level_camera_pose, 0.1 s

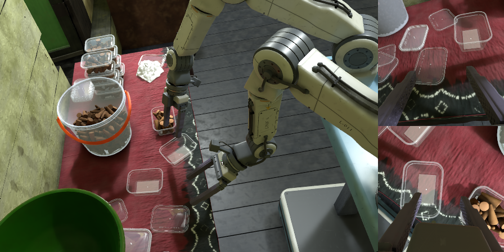R -144 842 674, -22 93 -30, -61 11 79, 61. L -78 853 455, -79 58 -19, -13 15 98, 80. Camera 936, -8 78 63, 99 10 0
R464711419478593470439511579061 L481713364421558481487515598080

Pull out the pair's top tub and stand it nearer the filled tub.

R467701423478592469440512579080
